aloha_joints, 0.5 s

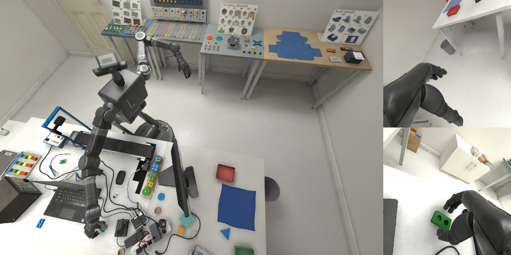R joints 20 68 4 48 29 -69 63, 313 -841 26, 0 0 -100, -11 -99 0, 45, tips 15 17 124, 24 78 125, 6 78 125, -10 40 66, -22 39 59. L joints 77 130 -72 124 123 -54 -38, 246 471 211, 0 0 -100, -91 42 0, 96, tips 15 12 123, 21 -106 124, 4 -106 125, -13 -107 122, -28 -104 102. Torso joints 220. Base. Camera 823 -433 1163, -24 41 -88, 89 45 -3
[1.343, 2.272, -1.260, 2.165, 2.155, -0.939, -0.657, 1.00, 0.015, 0.012, 0.123, 0.021, -0.106, 0.124, 0.004, -0.106, 0.125, -0.013, -0.107, 0.122, -0.028, -0.104, 0.102, 0.348, 1.182, 0.070, 0.833, 0.511, -1.207, 1.105, 0.47, 0.015, 0.017, 0.124, 0.024, 0.078, 0.125, 0.006, 0.078, 0.125, -0.010, 0.040, 0.066, -0.022, 0.039, 0.059, 0.220, 0.000, 0.000, 0.000]

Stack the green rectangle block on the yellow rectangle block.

[1.343, 2.272, -1.260, 2.165, 2.155, -0.939, -0.657, 1.00, 0.015, 0.012, 0.123, 0.021, -0.106, 0.124, 0.004, -0.106, 0.125, -0.013, -0.107, 0.122, -0.028, -0.104, 0.102, 0.367, 1.162, 0.054, 0.803, 0.493, -1.179, 1.104, 0.46, 0.015, 0.018, 0.124, 0.024, 0.077, 0.125, 0.006, 0.076, 0.125, -0.010, 0.040, 0.066, -0.021, 0.039, 0.059, 0.220, 0.000, 0.000, 0.000]
